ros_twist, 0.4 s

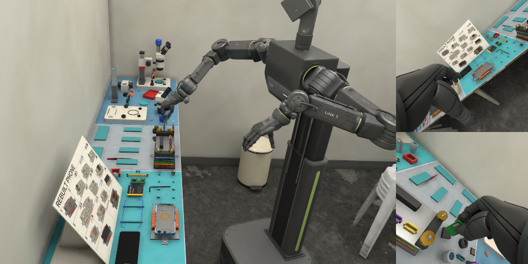R 508 -376 159, 3 -2 -100, 96 -29 4, 0, tips 14 35 104, 19 45 105, 5 44 105, -8 34 48, -18 34 44. L 387 322 387, 0 0 -100, -97 25 0, 81, tips 13 10 103, 18 -89 104, 3 -90 105, -11 -90 102, -24 -88 86. Base. Camera 991 1235 1016, -33 -81 -48, -94 34 7

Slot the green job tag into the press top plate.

right_twist: {linear: {x: 0.055, y: 0.268, z: -0.003}, angular: {x: 0.00, y: 0.00, z: 0.03}}
right_gripper: {position: 0.000}
right_thumb: {thumb_x: -0.003, thumb_y: -0.002, thumb_z: 0.000}
right_index: {index_x: 0.000, index_y: 0.000, index_z: 0.000}
right_middle: {middle_x: 0.000, middle_y: 0.000, middle_z: 0.000}
right_ring: {ring_x: -0.001, ring_y: 0.002, ring_z: -0.003}
right_little: {little_x: -0.001, little_y: 0.002, little_z: -0.003}
left_twist: {linear: {x: 0.001, y: 0.001, z: 0.000}, angular: {x: 0.00, y: 0.00, z: 0.00}}
left_gripper: {position: 0.081}
left_thumb: {thumb_x: 0.000, thumb_y: 0.000, thumb_z: 0.000}
left_index: {index_x: 0.000, index_y: 0.000, index_z: 0.000}
left_middle: {middle_x: 0.000, middle_y: 0.000, middle_z: 0.000}
left_ring: {ring_x: 0.000, ring_y: 0.000, ring_z: 0.000}
left_little: {little_x: 0.000, little_y: 0.000, little_z: 0.000}
cmd_vel: {linear: {x: 0.000, y: 0.000}, angular: {z: 0.000}}
